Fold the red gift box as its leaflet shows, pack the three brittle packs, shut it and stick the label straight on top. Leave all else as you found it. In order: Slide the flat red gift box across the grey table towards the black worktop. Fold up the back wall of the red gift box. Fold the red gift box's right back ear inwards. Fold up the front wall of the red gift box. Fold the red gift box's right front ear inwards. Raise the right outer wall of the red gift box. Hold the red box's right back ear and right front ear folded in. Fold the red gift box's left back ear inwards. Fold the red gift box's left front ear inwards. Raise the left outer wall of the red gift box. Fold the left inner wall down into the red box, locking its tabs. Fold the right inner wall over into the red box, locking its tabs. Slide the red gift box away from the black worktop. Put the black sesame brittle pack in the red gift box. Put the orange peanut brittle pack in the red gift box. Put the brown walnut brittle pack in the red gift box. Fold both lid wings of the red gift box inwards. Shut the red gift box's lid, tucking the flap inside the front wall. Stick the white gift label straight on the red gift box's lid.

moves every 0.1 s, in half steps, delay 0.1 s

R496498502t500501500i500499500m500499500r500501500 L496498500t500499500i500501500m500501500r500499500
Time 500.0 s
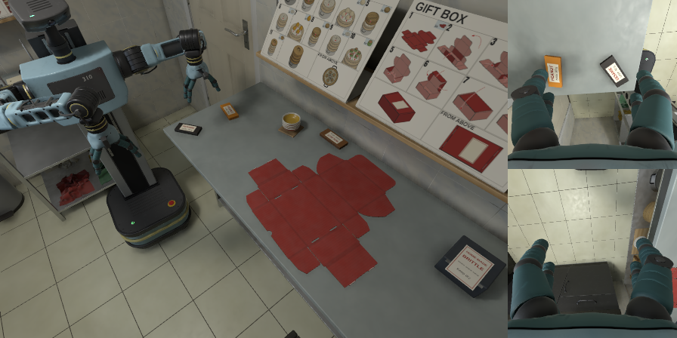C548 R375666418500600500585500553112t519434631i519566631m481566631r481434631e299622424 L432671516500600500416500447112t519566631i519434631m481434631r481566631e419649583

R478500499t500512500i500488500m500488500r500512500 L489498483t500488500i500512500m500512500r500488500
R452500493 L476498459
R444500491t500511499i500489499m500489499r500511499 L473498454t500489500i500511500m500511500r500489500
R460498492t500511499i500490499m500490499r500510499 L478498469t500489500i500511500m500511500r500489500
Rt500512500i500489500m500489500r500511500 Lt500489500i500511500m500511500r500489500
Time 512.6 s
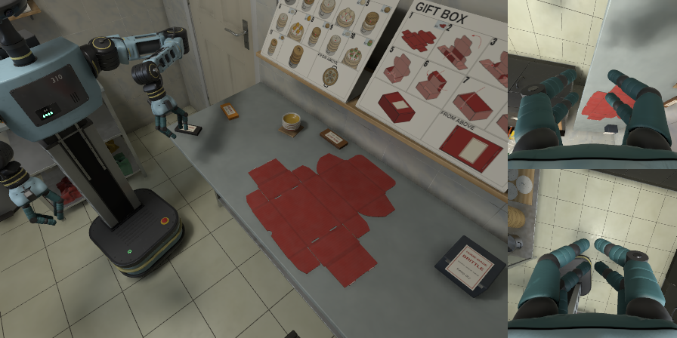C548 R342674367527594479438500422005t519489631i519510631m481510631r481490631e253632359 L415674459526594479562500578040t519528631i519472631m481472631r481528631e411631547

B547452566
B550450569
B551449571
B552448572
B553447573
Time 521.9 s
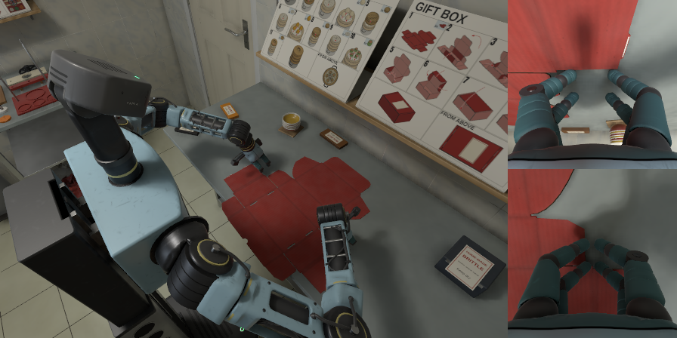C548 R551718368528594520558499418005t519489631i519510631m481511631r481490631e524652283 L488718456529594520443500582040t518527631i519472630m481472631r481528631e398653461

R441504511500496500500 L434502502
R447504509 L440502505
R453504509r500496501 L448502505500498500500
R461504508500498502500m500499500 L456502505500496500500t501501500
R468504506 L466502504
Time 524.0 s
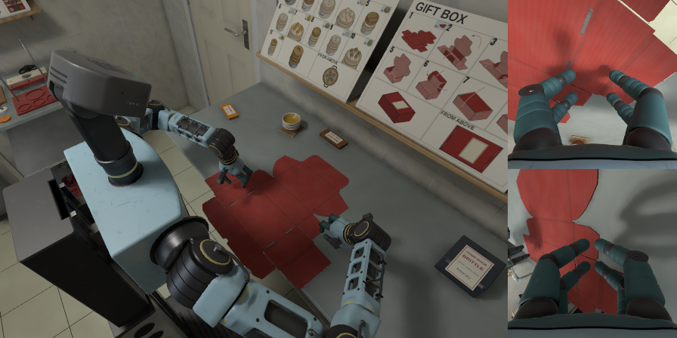C548 R544708371468575558548565441005t519489631i519510631m481510631r481489631e522650276 L469709425512599512408507538043t518529631i519470631m481471631r481529631e397656459

R512492497534494538500 L525506381484428505500
L541512388486422505500
L550518393488418505500
L556520395490416503500e585540417
L560520397492416504500e583522423
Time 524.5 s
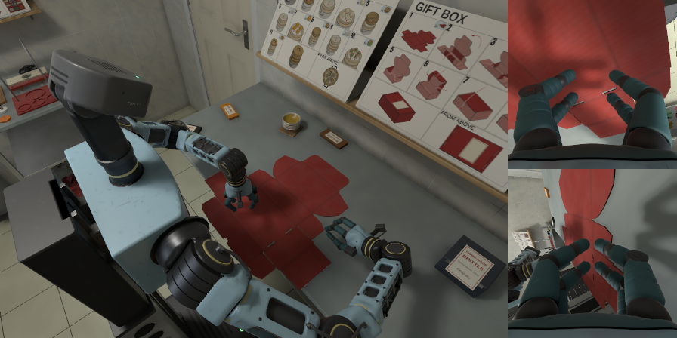C548 R546706371449550570530587460005t519489631i519510631m481510631r481489631e521656282 L475711399503600504402504483043t518529631i519470631m481471631r481529631e415670445

L553518411492426502500e570512430
L535510442494450500500
hold
hold
hold
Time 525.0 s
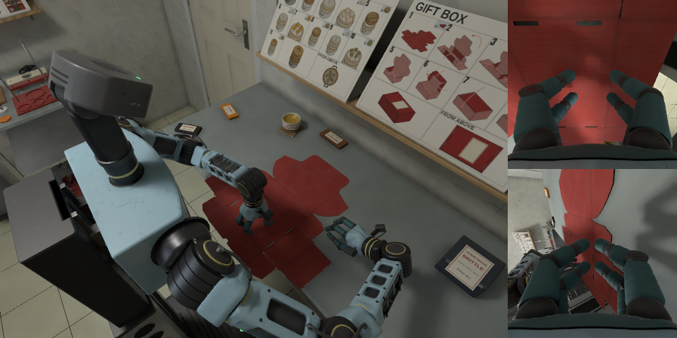C548 R547706371449550570530587460005t519489631i519510631m481510631r481489631e521656282 L485714383499600500420500440043t518529631i519470631m481471631r481529631e428673432

hold
hold
hold
L498502502
hold
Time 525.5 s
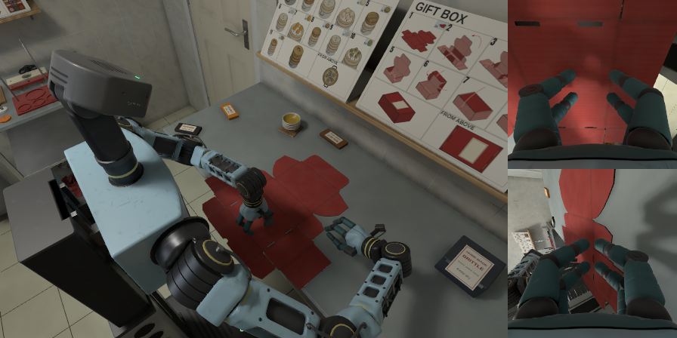C548 R546706371449550570530587460005t519489631i519510631m481510631r481489631e521656282 L485714383500600500420500440043t518529631i519470631m481471631r481529631e428673432

hold
L498500502
hold
hold
L498510500
L498524500
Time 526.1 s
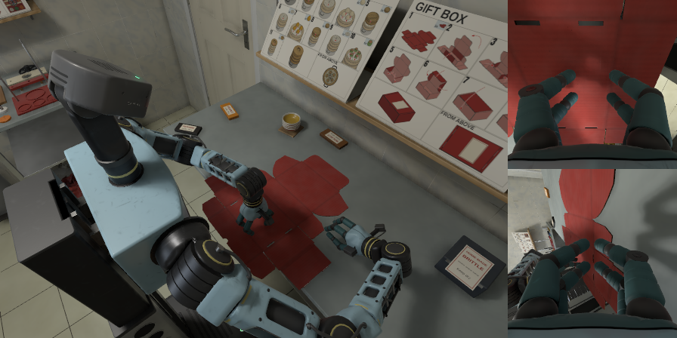C548 R546706371449550570530587460005t519489631i519510631m481510631r481489631e521656282 L485715383500600500420500440043t518529631i519470631m481471631r481529631e428673432

L498534498
L500534498
L500522498500500500500
L498512498502500498500
L496510498507500490500
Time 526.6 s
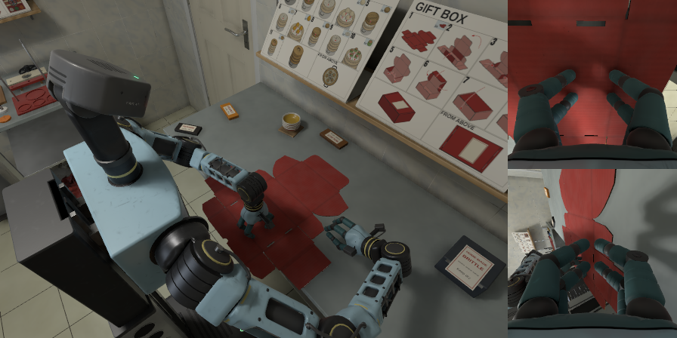C548 R546706371449550570530587460005t519489631i519510631m481510631r481489631e521656282 L485719383500600500420500440043t518529631i519470631m481471631r481529631e427674432

L494510498513500481500
L492508496520500473500t500501501
L492508496522500469500r500501501
L494510498524500469500
L494510498524500469500
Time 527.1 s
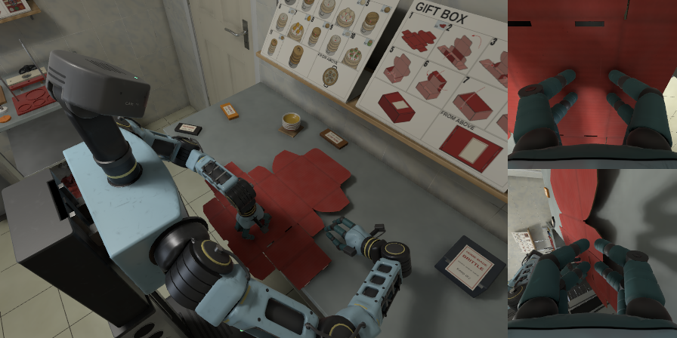C548 R546706371449550570530587460005t519489631i519510631m481510631r481489631e521657282 L484719382516598511422519441043t518529631i519470631m481470631r481529631e425675432

L494510498524500469500t501501501
L496510498524500469500
L496512500524500469500t501502501r500501501e500502498
R498502506500500502500 L496512500524500469500e502502496
R482506527506494506500 L498512500524500467500e502502494
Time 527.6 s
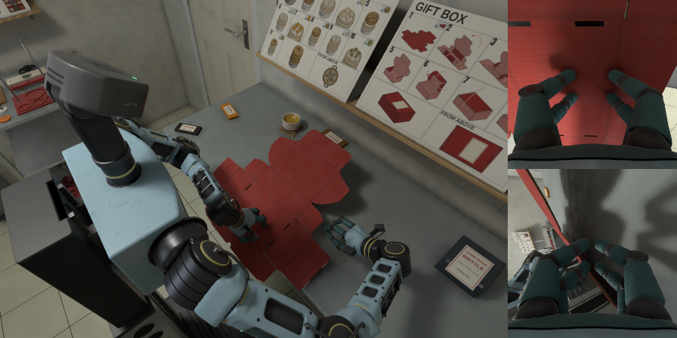C548 R546706371449550570530587460005t519489631i519510631m481510631r481489631e521657282 L483718381537589528429546447042t519529631i519470631m481470631r481529631e424676432

R465510552511490511500 L498512500522500469500r500502501e502504492
R450512571515486515500 L502512502515500479500t501503501
R445514577517486515500 Lm500502500
R443514579517486515500 Lt500504501r500503501
R443514577515488513500
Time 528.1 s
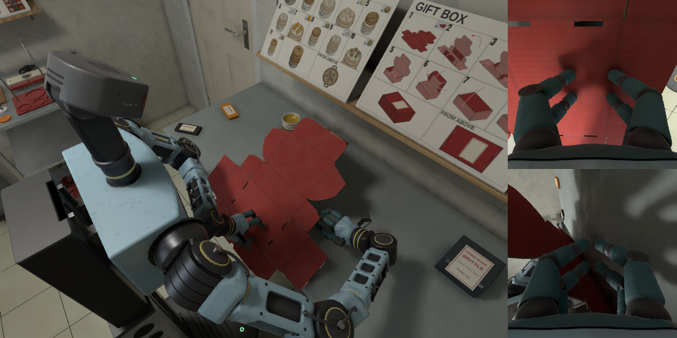C548 R537708383439538569525592471005t519489631i519510631m481510631r481489631e521662291 L482718380550578537437562453042t519528631i519470631m481469631r481528631e425676430

R443512577511490511500
R441510577510494509500e489518555 Lt501504501m500502500
R441508577508494506500e489514551 Lt501505501r500504502
R446508573506496504500
R463506552504498502500 L508512508496500506500m500503500
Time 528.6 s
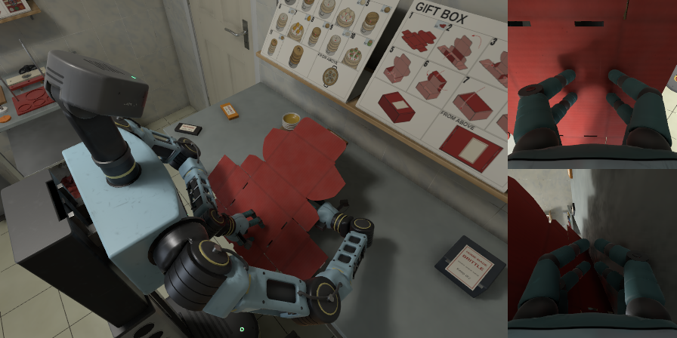C548 R524710400431528567519596480005t519489631i519510631m481510631r481489631e518667305 L482718380550578537437562453042t519529631i519470631m481470631r481529631e425676430

L510512509487500515500r500504501
L509512511483500521500
R500500500500500500500 L511512511481500523500t500505500
L510512509481500525500
L510514509481498525500m500502501
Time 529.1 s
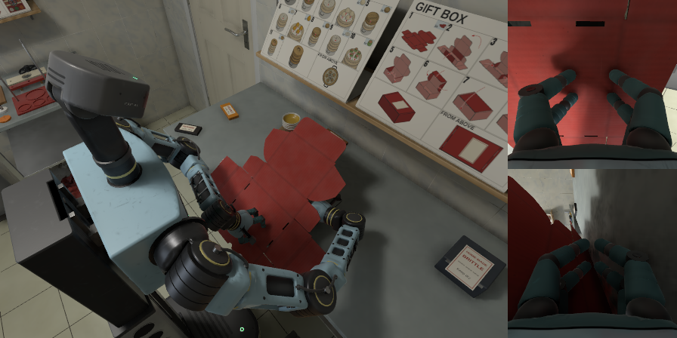C548 R521711404431526567519597482005t519489631i519510631m481510631r481491631e517669310 L483718381539587529430549448043t519530631i519471630m481471630r481530631e425676431

L508514508480500527500i500499501
Rr500496500 L508516508478500527500t500501500i500500501r500499500
L508516508478500529500t500494499i500505500m500506500r500492498
Rr500494501 L506516508476500529500t500489498i500512498m500513498r500484496
L506516506478500529500i500512498e506494502
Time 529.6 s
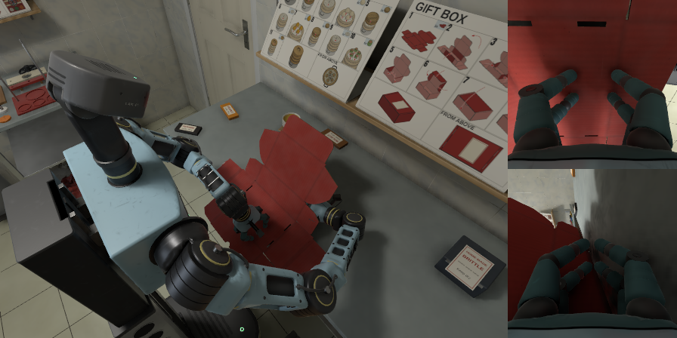C548 R521711404431526567518597482005t519489631i519510631m481510631r481492630e517669310 L484718382522596517423528442042t519530631i519472630m481472630r481530631e425675432

Rr500495501 L504516506478500529500t500502501i500496502m500496502r500503501
Rr500495501 L502514506478500529500i500488504m500489504r500510502
L502514506478500527500i500484504m500485504
L502514506485500519500t500503501i500483504m500485504r500506501
Li500482503m500484503r500504500
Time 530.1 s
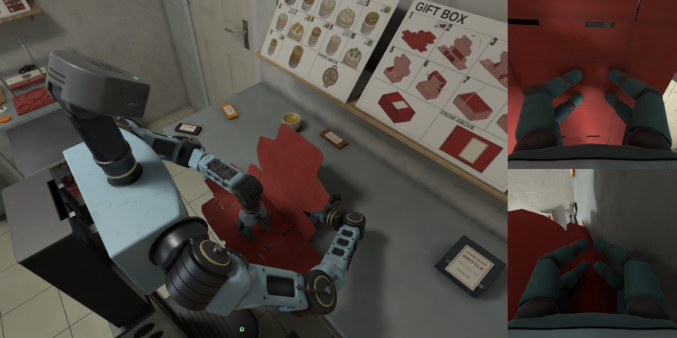C548 R521711404431526567518597482005t519489631i519510631m481510631r481488631e517669310 L485719382503600502420504440034t519529631i519479629m481478629r481528631e427674432

Rr500498500 L502512504i500482503m500483503r500504500
Rr500499500 Lt500502500i500484502m500484502
Lt500502500i500486501m500486502r500501500
Rr500500501 Lr500499500
Li500493501
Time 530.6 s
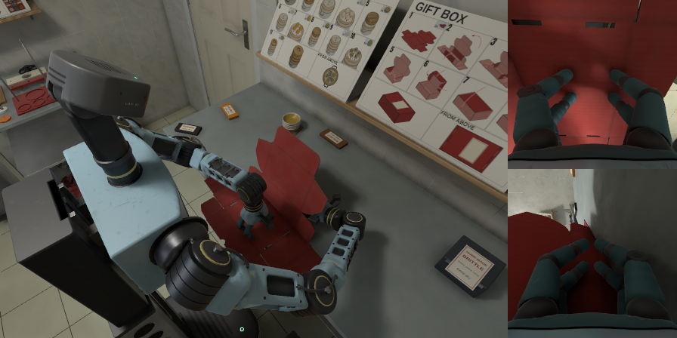C548 R521711404431526567518597482005t519489631i519510631m481510631r481488631e517669310 L485719382501600500420501440049t519530631i519465632m481469631r481531631e427674432

R496496500 Li500497500r500498500
R486486493500502500500r500501500 L500514500i500500501m500491501
R473474488500504500500 L502514498i500502500m500492501
R463462484500506500500r500500499 Li500504500r500497500
R459460480500506500500r500500499 Li500505500m500493501
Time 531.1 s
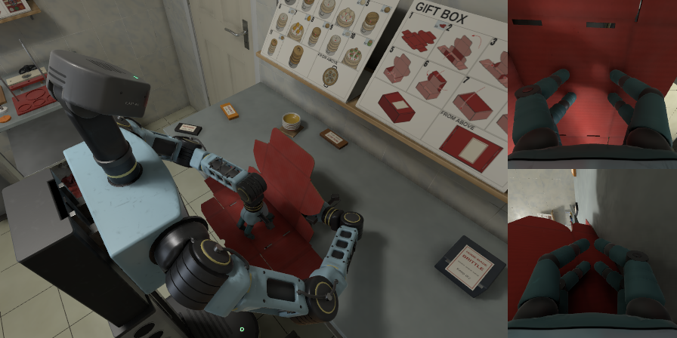C548 R518708403432526568518597481005t519489631i519510631m481510631r481489632e517669306 L485719382501600500420501440052t518530631i519462632m481468631r481531631e427674431

R459464476 Li500507500
R460472472 Li500508500m500494501r500496500
R456482469 Li500510499
R454492467r500498501 Li500511499m500495501
R454504467 Lt500499500i500511499
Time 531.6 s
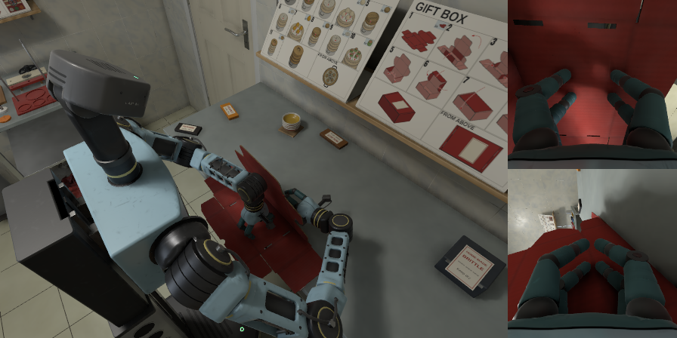C548 R509702398434527570518596481005t519489631i519510631m481512631r481490631e516668293 L485719382501600500420501440049t518531631i519466632m481468631r481530631e428674431

R460514470 Li500508499
R469514478500500502500m500498500 L500514500m500496500
R484508491m500498500 Li500502500m500496501
R507498510m500498500 Lt501497500i500497500
R529492526 Li500496500
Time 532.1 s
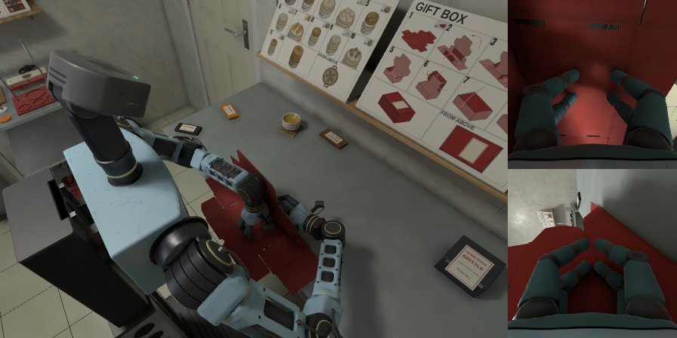C548 R504703394433527569519596481005t519489631i519510631m481510631r481489631e515668286 L485719382500600500420500440041t518532631i519475631m481469631r481530631e428674431

R544498535 Lt501496500i500495500m500496501
R552512537m500501500 Lm500497501
R554522529
R553524521m500502500
R553526515r500501500 Lt500496500m500498501
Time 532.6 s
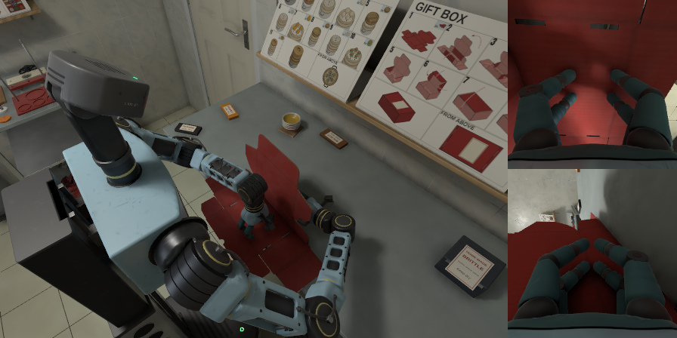C548 R513704400433526570518597481005t519489631i519510631m481509631r481489631e516669295 L485719382500600500420500440044t519531631i519470631m481469631r481530631e428674431

R549526513m500501500
R543522511
R536518508 Lr500497500
R532514504 Lm500499501r500497500
R534512494498502498500 Lt500495500r500497500
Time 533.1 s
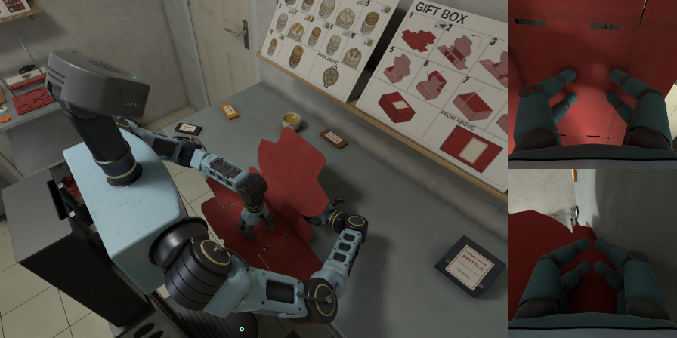C548 R523709402433526570517597481005t519489631i519510631m481510631r481490631e517669306 L485719382500600500420500440045t519531631i519470631m481469631r481530631e428674431

R542504466494504496500e515484485 Lr500497500
R552498439492506492500e519478455 Lr500497500
R559492419490508491500 Lm500500501r500497500
R559492413489508489500 Lr500497501
R555490409485510489500 Lt500495500r500498501
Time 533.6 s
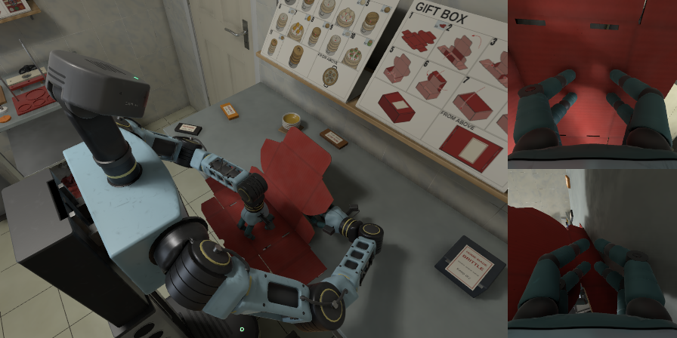C548 R534709392437532571521595476005t519489631i519510631m481510631r481490631e519666302 L485719382500600500420500440044t519530631i519470631m481469631r481529631e428674431

R554490403481512485500r500499500
R552490399479514483500 Lm500500501
R547490407481512483500 Lm500500501
R530492436487508489500 Lt499498500
Lr500499500
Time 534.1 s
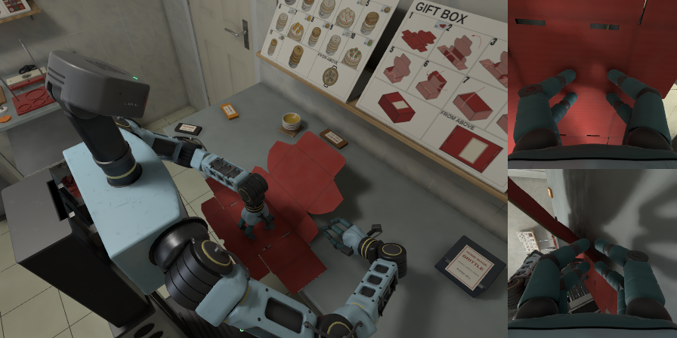C548 R546708371449548571529588461005t519489631i519510631m481510631r481489631e521659284 L485719382500600500420500440041t519528631i519470631m481469631r481529631e428674431

Lt499499500m500501501
hold
Lt500499500
Lt500499500
Lt500501500
R500502502 Lm500501500
hold
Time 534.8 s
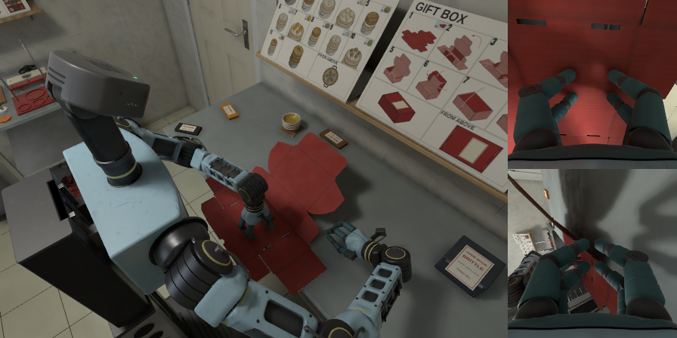C548 R547708369450550571529587459005t519489631i519510631m481510631r481489631e521657281 L486719382500600500420500440042t518528631i519470631m481470631r481530631e428674431

hold
Lt500501500r500498500
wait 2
R506502504511486479500 Lt500502500
R512506507525472457500e505502514
R516508509536460440500 Lt501502501
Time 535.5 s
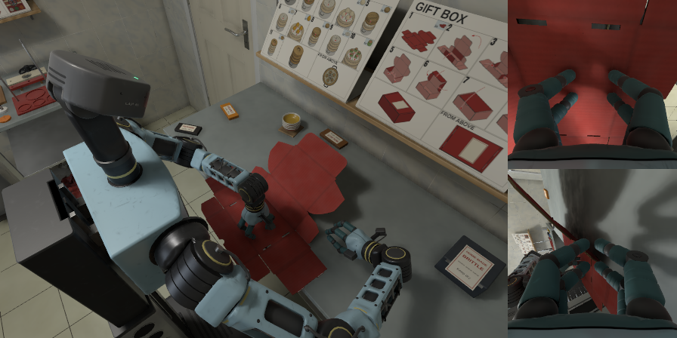C548 R547708369450550570532586461005t519489631i519510631m481510631r481489631e521657281 L486719382500600500420500440042t518528631i519470631m481471631r481530631e428674431

R516510509538456436500 Lm500500501
R516510509538456434500 Lr500497500
R516510509538456436500
R516510509538458436500 Lt500502500
R513510511538458436500
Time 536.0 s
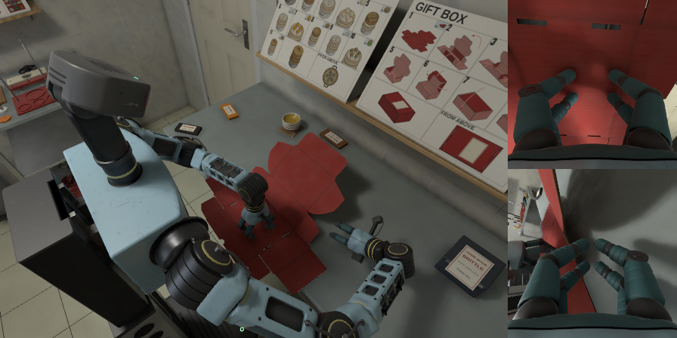C548 R551710371452554569575566501005t519489631i519510631m481510631r481489631e521659285 L486719382500600500420500440043t519529631i519470631m481471631r481530631e428674431

R509512517538458436500 Lt500503500
R496514526540456438500 Lt500503501
R477516543541452442500
R459520552541452448500e494520530 Lm500499500
R448514527528466466500
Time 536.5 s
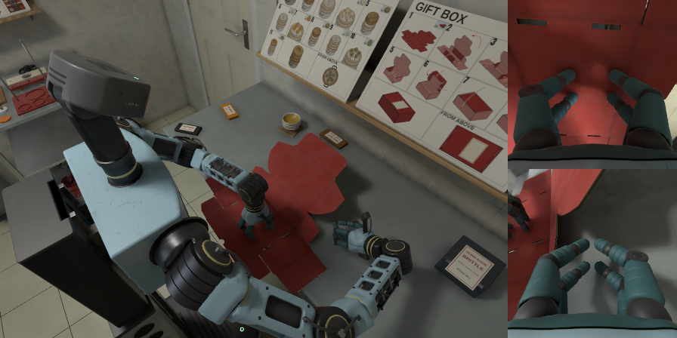C548 R551713375454555570588520542005t519489631i519510631m481510631r481489631e520662290 L486719382500600500420500440043t519529631i519470631m481471631r481530631e428674431

R447506489 Lr500496500
R447500455504496494500 Lm500499501
R447498447500500502500
R443496455493500512500 Li500500501
R434494470485500523500 Lm500499501
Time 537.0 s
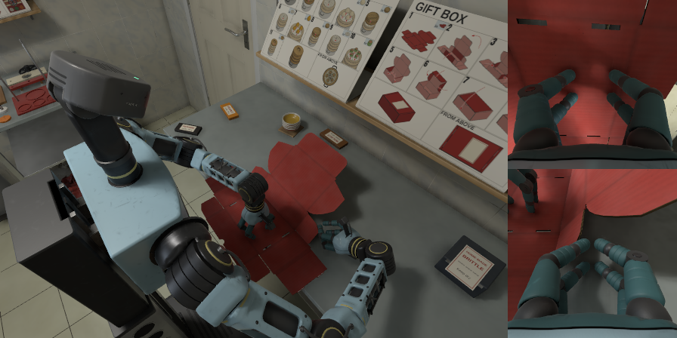C548 R541715374453553570583500556003t519492630i519510631m481510631r481489631e517663282 L486719382500600500420500440043t518529631i519470631m481470631r481530631e428674431

R427490484474504531500
R426484496466510532500t500496502 L498514500500500500500t501503501
R430480506456520530500 Lr500497501
R433480516450526525500 Lt501504501
R444480527445532517500t500498501
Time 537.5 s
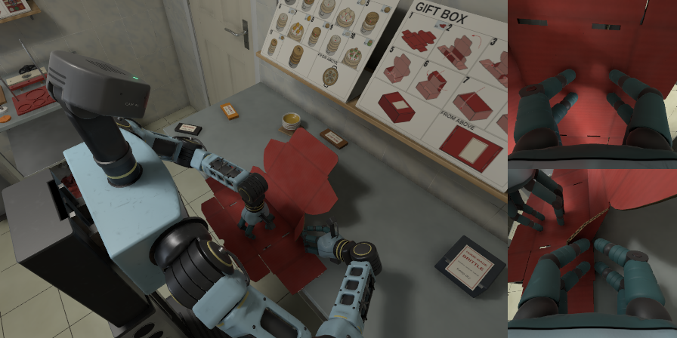C548 R526712370446557562583527548005t519489631i519510631m481510631r481489631e516659274 L486719382500600500420500440043t519529631i519470631m481471631r481529631e428674431

R454480535441534511500 Li500501500r500497500
R461484544440536503500
R469488550440538499500t500499500
R477498559440538493500 Lt500503501
R484504561444534493500
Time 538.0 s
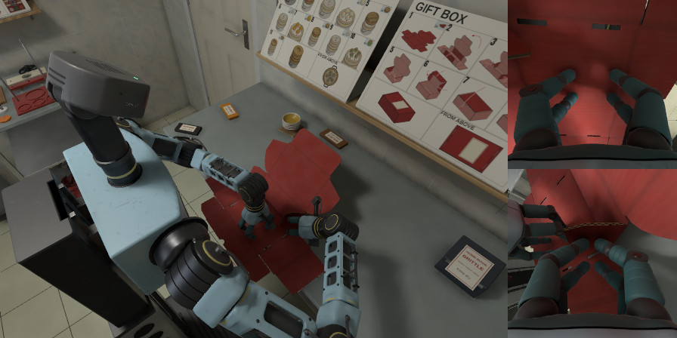C548 R516709377455577546588546510006t519488632i519510631m481510631r481489631e520656279 L486719382500600500420500440044t519530631i519470631m481471631r481529631e428674431

R491506546460524494500t500501499
R497502522482510495500 Lt500503500m500498501r500498500
R499498486514492499500
R498496462540476502500t500501500i500501501 L496514500
R501498448556466499500
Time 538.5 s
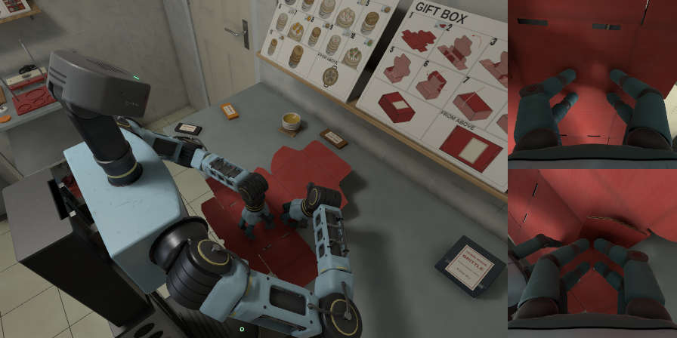C548 R514710384464588532590542486005t519489631i519510631m481510631r481489631e524658291 L486719382500600500420500440044t519530631i519471631m481471631r481529631e428674431

R505504446560464493500e473478408 Lt499502500
R513510451561462487500 Lr500498500
R519512457559462485500
R526514461557462485500 Lt500501501m500498500
R534514468551464485500
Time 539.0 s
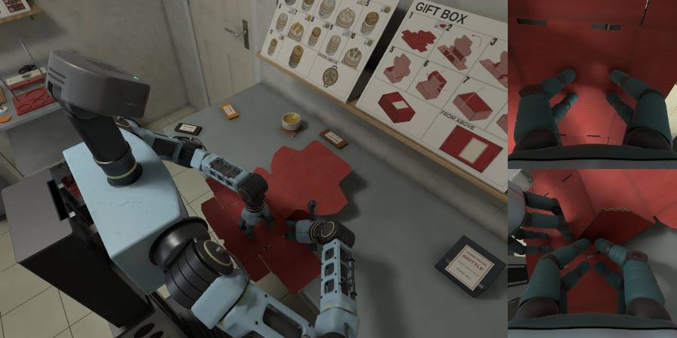C548 R516710374456571555590534528005t519490631i519511632m481510631r481489631e518654273 L486719382500600500420500440045t518531631i519470631m481471631r481529631e428674431

R542512474543468484500i500499499 Lt500500501
R545508477531474486500
R536500462519484491500 Lr500499500
R527494447
R513492457502498498500
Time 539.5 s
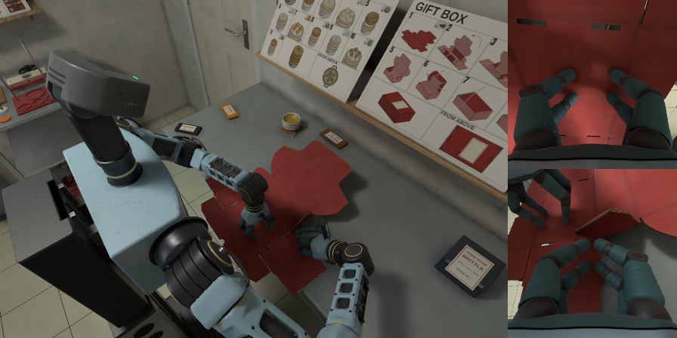C548 R524712368449557564583513555005t519490631i519510631m481510631r481489631e515656270 L486719382500600499420500440045t518531631i519470631m481470631r481529631e428674431

R503496476 Lt500499500m500498501
Li500502500
hold
Lr500501500
R500498502 Lr500501500
R500488500e502490502 L498504502t501498500e498492500
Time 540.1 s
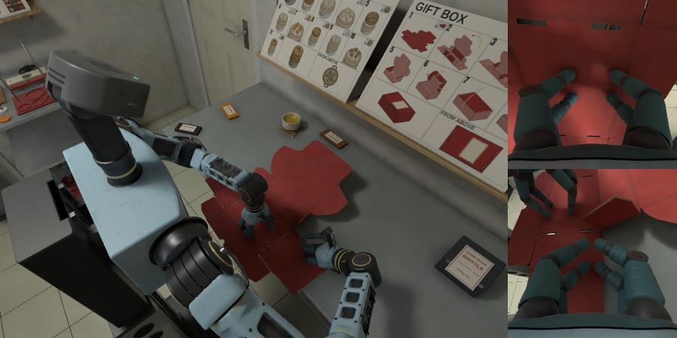C548 R526711362449557564582512556004t519490631i519510631m481510631r481489631e514653267 L486719382500600500420500440045t518531631i519470631m481470631r481529631e428674431

R500474500e502474502 L498488502e498476500
R498454500e502456500 L498466502e500458500
R496440500e502446500 L496444500m500499500e502448500
R494438500e502444500 L496438500t499500500i500499500m500501500e502446500
R496442500e502448502 L496442500t499501500e502446500
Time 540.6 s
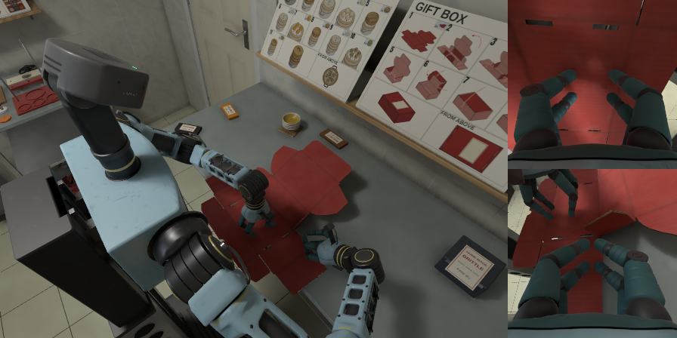C548 R526705362448557564582512556004t519490631i519510631m481510631r481489631e515647266 L486715382500600500420500440041t519529631i519471631m481469632r481529631e427669431

R498448500e500452504 L498446500e502448498
R498456500e500456506 L498456500e500448498
R498472500e500466506 L498472500e498460498
hold
hold
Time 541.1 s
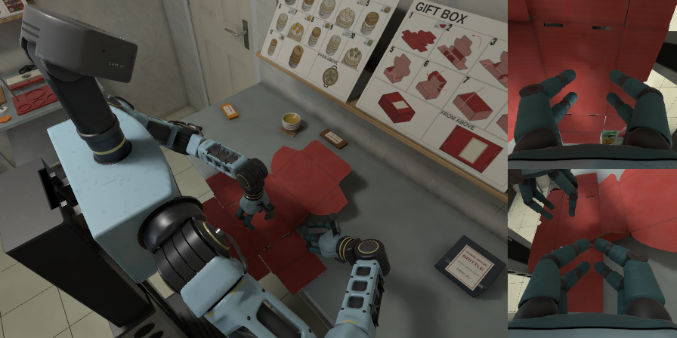C548 R526694362448557564582512556004t519490631i519510631m481510631r481489631e515636267 L486704382500600500420500440043t518530631i519471631m481470632r481529631e427657431

hold
hold
hold
R474504498499484482500 L497500516500476500500t500501500i500499500r500501500
R454510495496470462500 L494502530500452500500
R438516492495460450500 L494504542500432500500
